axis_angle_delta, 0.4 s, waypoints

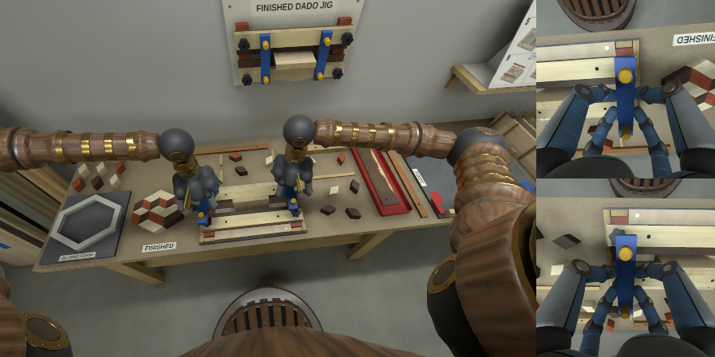R 507 -138 102, 1 0 -100, 71 71 1, 39, tips 0 -30 177, 30 2 177, 3 29 177, -28 -2 177. L 492 164 101, -1 0 -100, -65 76 1, 38, tips 0 30 177, 27 -4 176, 4 -27 176, -28 3 176. Base. Camera 107 -10 784, 55 -7 -83, -13 -99 0

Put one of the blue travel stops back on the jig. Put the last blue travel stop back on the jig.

right position: -1.3 -0.7 -0.1; rotation: 0.09 0.73 -0.68 0.8; gripper: 2.5; thumb: 0.0 1.1 -0.6; index: -1.5 -1.2 -0.8; middle: -1.0 -1.4 -0.7; ring: 1.5 1.0 -0.8
left position: 0.6 -0.9 0.0; rotation: -0.11 -0.04 0.99 3.9; gripper: 2.2; thumb: 0.1 -1.1 -0.5; index: -1.3 1.4 -0.7; middle: -1.4 1.2 -0.7; ring: 1.4 -1.4 -0.7
base: 0.0 0.0 0.0
